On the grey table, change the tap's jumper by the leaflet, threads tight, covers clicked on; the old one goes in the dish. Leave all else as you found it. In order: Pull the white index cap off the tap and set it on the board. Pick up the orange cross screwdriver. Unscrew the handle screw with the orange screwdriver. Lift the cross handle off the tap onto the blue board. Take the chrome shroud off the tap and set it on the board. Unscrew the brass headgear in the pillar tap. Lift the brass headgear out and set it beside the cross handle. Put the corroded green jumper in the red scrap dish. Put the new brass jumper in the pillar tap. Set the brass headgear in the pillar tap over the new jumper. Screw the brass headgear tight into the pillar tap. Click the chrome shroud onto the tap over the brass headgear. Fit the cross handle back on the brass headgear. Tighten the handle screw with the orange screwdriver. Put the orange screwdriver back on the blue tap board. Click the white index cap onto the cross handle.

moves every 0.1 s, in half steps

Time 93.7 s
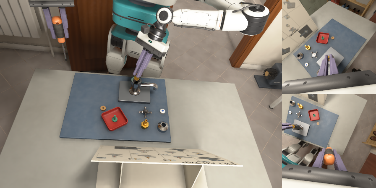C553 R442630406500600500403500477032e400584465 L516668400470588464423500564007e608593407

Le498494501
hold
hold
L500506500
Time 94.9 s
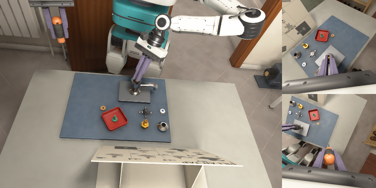C553 R442630406500600500403500477032e400584465 L516676400470588464423500564007e607596406

hold
hold
hold
hold
L500486500
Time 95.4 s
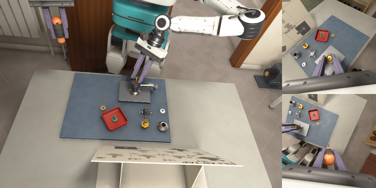C553 R442630406500600500403500477032e400584465 L516676401470588464423500564028e607597406

L501472497500498500520
L504458481504494500500
L511452457512486497500
L518472429521476496500
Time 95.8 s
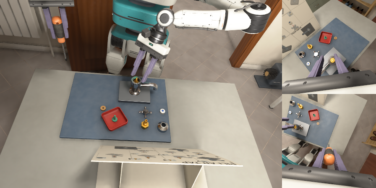C553 R442630406500600500403500477032e400584465 L518667394474591468418497558048e608592408

L525500406526470495500
L528514396527466494500
L528516396528464492500
L529520398527460490500
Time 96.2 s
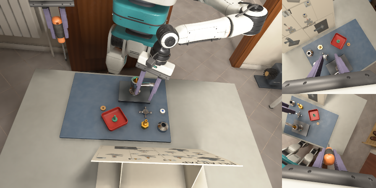C553 R442630406500600500403500477032e400584465 L524670371486598483406492532048e605593406

L528528403526458488500
L522546424522460486500
L517560449519464485500
L510552475512474490500
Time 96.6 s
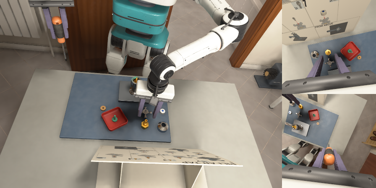C553 R441630405500600500403500477032e400584465 L528680357498600499400498504048e591598401

L506536491506486494500
L503518498501494497500
L500504500499498498500
L500500500
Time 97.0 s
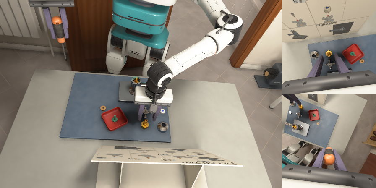C553 R442630406500600500403500477032e400584465 L528683356500600500400500499048e587601400

hold
L502502499
L500510500
L500522500
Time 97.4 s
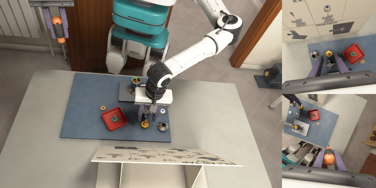C553 R442630406500600500403500477032e400584465 L528685356500600500400500499048e587601400

L500538500e494512499
L500550500e493516500
L500548500
L500540500
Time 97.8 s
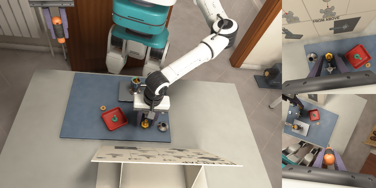C553 R442630406500600500403500477032e400584465 L528695356500600500400500499048e585605400

L500528500
L500520500
L500510500
hold
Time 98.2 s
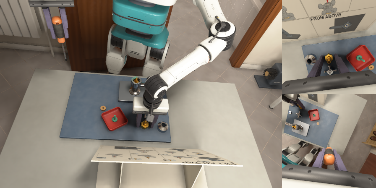C553 R442630406500600500403500477032e400584465 L528699356500600500400500499048e584607400

hold
L500500500500500500460
L500500500500500500460
L500500500500500500460
hold
L500500500500500500465
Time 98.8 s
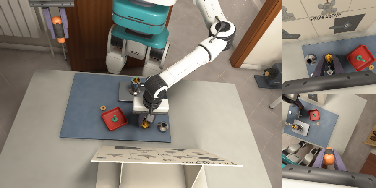C553 R442630406500600500403500477032e400584465 L528699356500600500400500499029e584608400

hold
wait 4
L500484500
L500464500
L500432500
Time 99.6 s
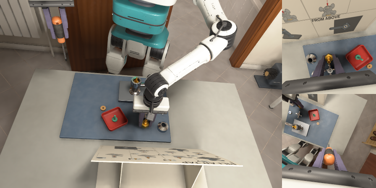C553 R442630405500600500403500477032e400584465 L528695356500600500400500499029e585606400

L500408500500498500500
L499390503500490500500
L498392508500478500500
L495416518500452500500
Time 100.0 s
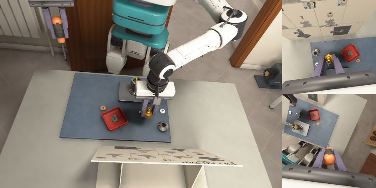C553 R442630406500600500403500477032e400584465 L528673357500600499400500491029e589595401

L492448529502426499500e503464505
L492472531502412499500e507470507
L492484531501410502500
L492492531501410502500
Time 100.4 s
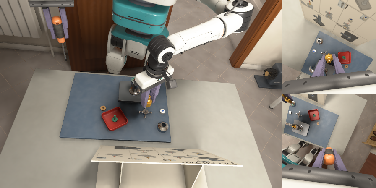C553 R441630406500600500403500477032e400584465 L526665364500600499425500434029e590589402

L493498533501410502500
L493502533502410499500
L492500531502410499500
L489500531500410500500e500482504
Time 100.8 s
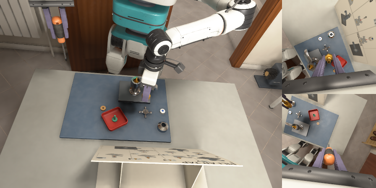C553 R442630406500600500403500477032e400584465 L525665371501600500484500401029e591587403

L490502533500410500500e502478506
L491502534501410502500
L492502531501410502500
L492502531500410500500
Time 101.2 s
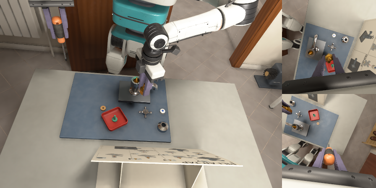C553 R442630406500600500403500477032e400584465 L523665378500600500550500414029e592583404

L492502531500410500500
L492502531500410500500
L492502531500410500500e493480504
L493502533502410499500e492478505
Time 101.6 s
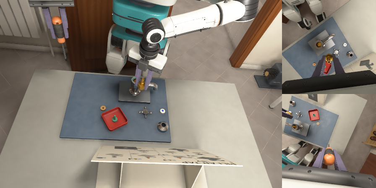C553 R442630406500600500403500477032e400584465 L521666385500600500594500466029e591580405

L490502533503408501500e492480505
L492502531500408500500
L492502531500410500500
L491502534500410500500
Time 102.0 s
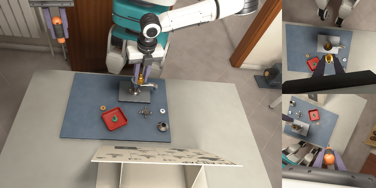C553 R442630406500600500403500477032e400584465 L519667392500600500594500534029e589575406

L492502531502410499500
L492502531502412499500
L492500529500418500500
L493500523500434500500
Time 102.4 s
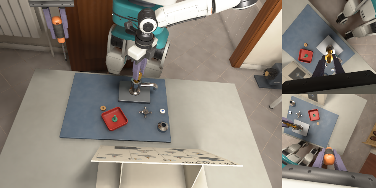C553 R442630406500600500403500477032e400584465 L517667399500600500553500585029e586571407

L496500517500454500500
L498502508501476502500
hold
hold
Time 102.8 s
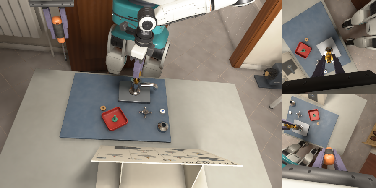C553 R442630406500600500403500477032e400584465 L517667401499600500533500594029e586570408

L500498500
L500498500499500498500
hold
L500504500
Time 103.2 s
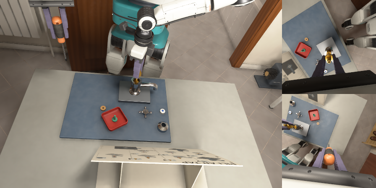C553 R442630406500600500403500477032e400584465 L517667401500600500533500594029e585570408

L500510500
L500516500
L500518500e496502498
L500518500e496502498
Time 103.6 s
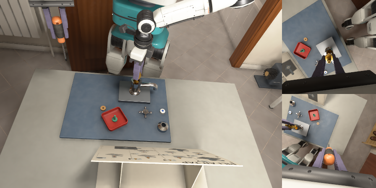C553 R442630406500600500403500477032e400584465 L517670401500600500533500594029e584571407

L500520500e495506496
L500522500
L500520500
L500514500
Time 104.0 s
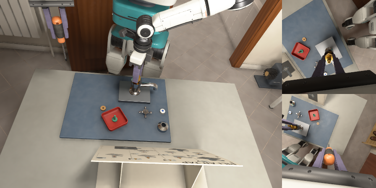C553 R442630406500600500403500477032e400584465 L517675401500600500533500594029e583572406

L500506500
hold
hold
L500502500500548500500
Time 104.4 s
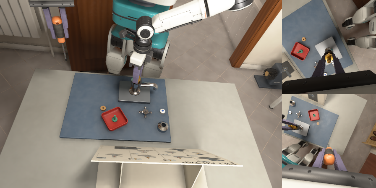C553 R442630406500600500403500477032e400584465 L517676401500600500538500593029e583573406

L500502500500598500500
L500502500500614500500
L500502500500614500500
L500502500500616500500e507514496
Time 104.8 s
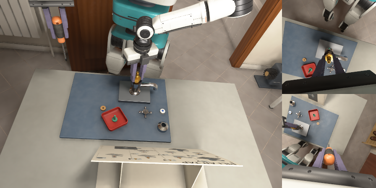C553 R442630406500600500403500477032e400584465 L517676401500600500595500532029e585577404

L500502500500616500500
L500502500500616500500
L500502500500616500500
L500502500500616500500e505512497
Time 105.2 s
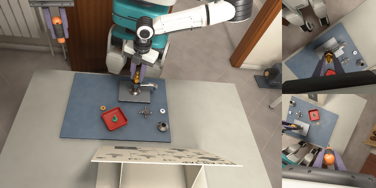C553 R442630406500600500403500477032e400584465 L517676401500600500585500447029e586581404

L500502500500616500500
L500502500500614500500
L500502500500614500500
L500502500500616500500e503510498
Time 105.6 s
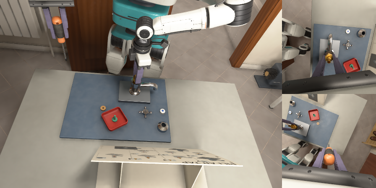C553 R442630406500600500403500477032e400584465 L517676401500600500513500401029e587584403

L500500500500616500500
L500500500500614500500
L500500500500614500500
L500500500500616500500e502506499
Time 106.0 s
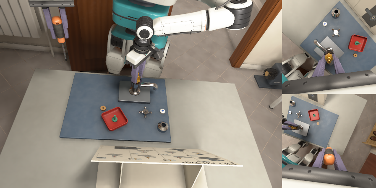C553 R442630406500600500403500477032e400584465 L517676401500600500432500427029e588586402

L500500500500616500500
L500500500500614500500
L500500500500614500500
L500500500500614500500e500502500
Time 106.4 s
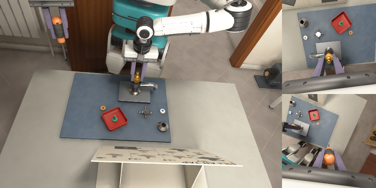C553 R442630406500600500403500477032e400584465 L517676401500600500400500506029e589588402

L500500500500614500500
L500500500500614500500
L500500500500614500500
L500500500500616500500e504504500
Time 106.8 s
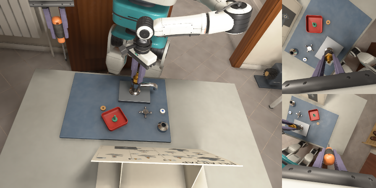C553 R442630406500600500403500477032e400584465 L517676401500600500441500581029e589590402

L500500500500608500519
L500500500500568500500
L500500500500524500500
L500500500500504500500
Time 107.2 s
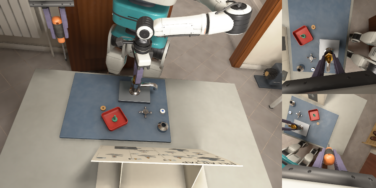C553 R442630406500600500403500477032e400584465 L517676401500600500479500598035e590591402

hold
hold
hold
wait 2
L500500500500452500500
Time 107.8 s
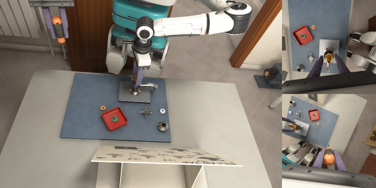C553 R442630406500600500403500477032e400584465 L517676401500600500474500596048e590591402

L500500500500404500500
L500500500500388500500e494488502
L500500500500386500500
L500498500500386500500
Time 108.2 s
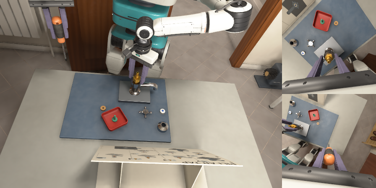C553 R441630406500600500403500478032e400584465 L517676401500600500410500543048e589589402

L500500500500386500500
L500500500500386500500e498490501
L500500500500386500500
L500500500500386500500
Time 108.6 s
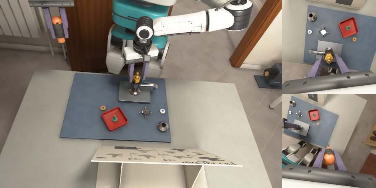C553 R442630406500600500403500477032e400584465 L517676401501600500409501459048e589587402

L500500500500386500500e497488502
L500500500500388500500
L500500500498388501500
L500500500498386501500e499488503
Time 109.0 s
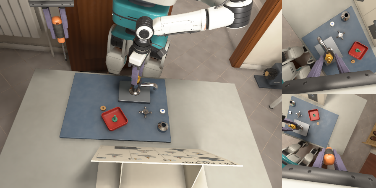C553 R442630406500600500403500477032e400584465 L517676401500600500473500404048e588585403

L500500500500386500500
L500500500501386502500
L500500500501386502500e495486503
L500498500500386500500
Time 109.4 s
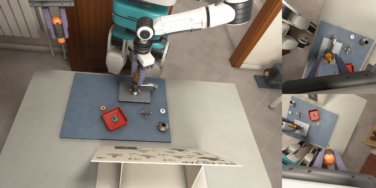C553 R442630406500600500403500477032e400584465 L517676401500600500556500417048e587583403

L500498500500386500500
L500500500500388500500
L500500500500388500500
L498500501500386500500e491482504
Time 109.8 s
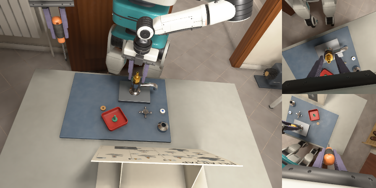C553 R442630406500600500403500477032e400584465 L517676401500600500599500490048e586580404

L498500501500386500500
L500500500500386500500
L500500500500394500460e492482505
L502500499500434500460
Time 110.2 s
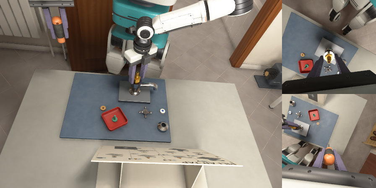C553 R442630406500600500403500477032e400584465 L516676401500600500577500564048e585576405

L500500500500478500460
hold
L500500500500500500460
L500500500500500500470
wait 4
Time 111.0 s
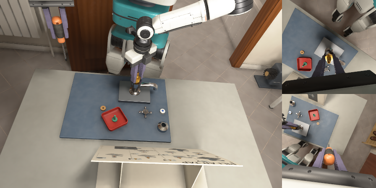C553 R442630406500600500403500477032e400584465 L517676401500600500574500568029e584576405

L500500500500550500500
L500500500500598500500
L500500500500612500500
L500500500500614500500e505512497
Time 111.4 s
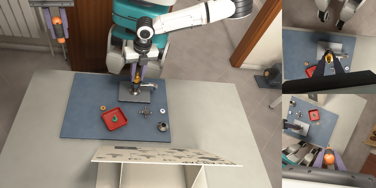C553 R442630406500600500403500477032e400584465 L517676401500600500599500516029e586579404

L500500500500614500500
L500500500500614500500
L500500500500614500500
L500500500500614500500
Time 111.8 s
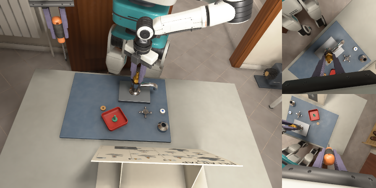C553 R442630406500600500403500477032e400584465 L517676401500600500575500434029e587582403

L500500500500614500500e502508499
L500500500500614500500
L500500500500614500500
L500500500500614500500
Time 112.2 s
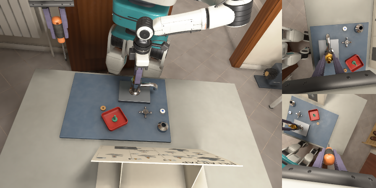C553 R442630406500600500403500477032e400584465 L517676401500600500498500400029e588585403

L500500500500614500500e499506498
L500500500498614501500
L500500500498616501500
L500500500500616500500
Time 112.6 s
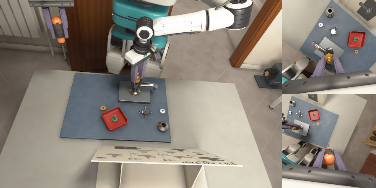C553 R441630405500600500403500477032e400584465 L517676401500600500422500438029e588587402

L500500500500614500500e502506499
L500500500498614501500
L500500500500614500500
L500500500500614500500e504506500
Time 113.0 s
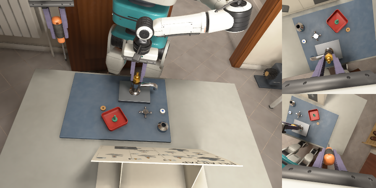C553 R441630406500600500403500477032e400584465 L517676401500600500402500520029e589589402

L500500500500614500500
L500500500500614500500
L500500500500614500500e504504500
L500500500500606500519
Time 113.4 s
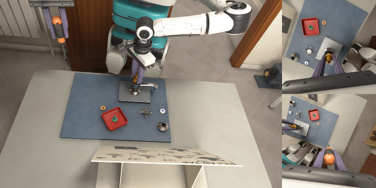C553 R442630406500600500403500477032e400584465 L517676401500600500453500588029e589590402

L500500500500566500500
L500500500500524500500
hold
hold
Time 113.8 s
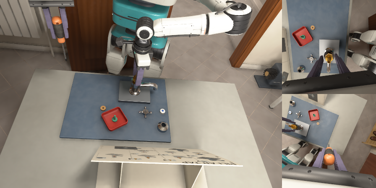C553 R442630406500600500403500477032e400584465 L517676401500600500481500598048e590591402

hold
hold
L500500500500452500500
L500500500500404500500e498492501
L500500500500388500500
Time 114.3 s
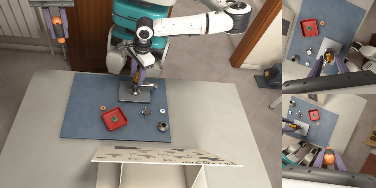C553 R442630406500600500403500478032e400584465 L517676401500600500439500579048e589590402

L500500500500386500500
L500500500500386500500e498490501
L500500500501386502500
L500498500501386502500
